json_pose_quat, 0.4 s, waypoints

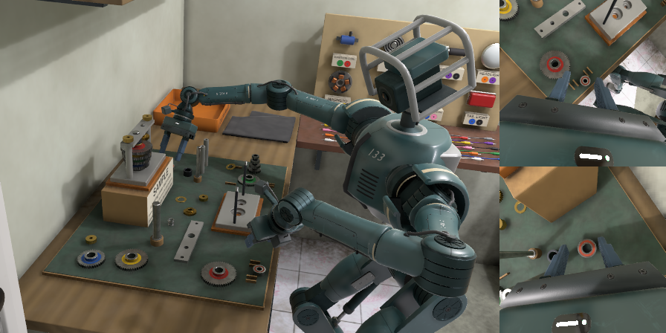R 630 -410 66, 32 45 -83, 82 -58 0, 56. L 412 161 132, 22 -56 -80, -93 -36 0, 46. Base. Camera 608 1103 825, -15 -87 -46, -99 13 8
{"right": {"position": [0.630, -0.410, 0.066], "rotation": [0.130, -0.850, -0.441, -0.256], "gripper": 0.056}, "left": {"position": [0.412, 0.161, 0.132], "rotation": [0.179, 0.782, -0.536, 0.262], "gripper": 0.046}, "base": [0.000, 0.000, 0.000]}

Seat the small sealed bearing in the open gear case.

{"right": {"position": [0.630, -0.410, 0.060], "rotation": [0.128, -0.851, -0.441, -0.256]}, "left": {"position": [0.400, 0.138, 0.067], "rotation": [0.217, 0.644, -0.707, 0.196]}}
